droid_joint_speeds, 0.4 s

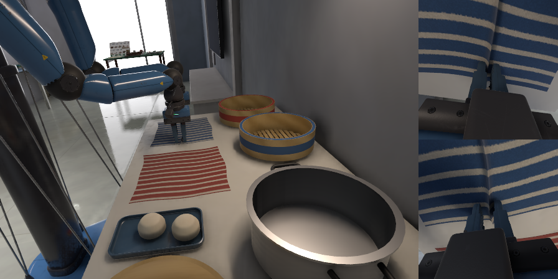R joints -41 18 68 0 -86 -54, 429 87 13, 0 0 -100, 100 9 0, 20. L joints 15 -2 94 0 -92 -100, 411 304 13, 0 0 -100, -100 -9 0, 10. Torso joints 713. Base. Camera 574 -751 390, -4 91 -42, 100 0 -9

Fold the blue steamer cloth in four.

[0.00, -0.02, 0.07, 0.00, -0.05, 0.00, 0.95, -0.01, -0.01, 0.05, -0.01, -0.03, 0.01, 0.95, 0.000, 0.000, 0.000, 0.000]
